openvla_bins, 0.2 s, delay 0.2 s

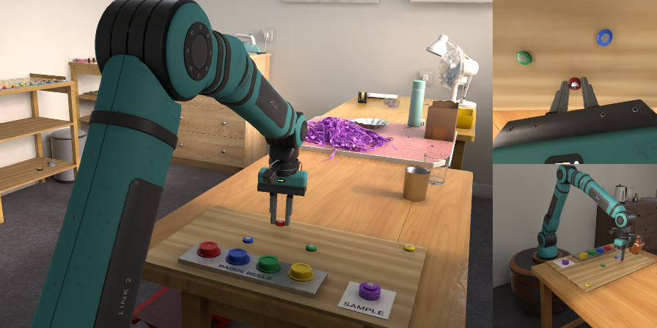R 82 133 1168, -3 96 29, -97 -9 21, 24. Camera 508, 3 -96 -29

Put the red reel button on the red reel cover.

102 133 107 129 128 128 43
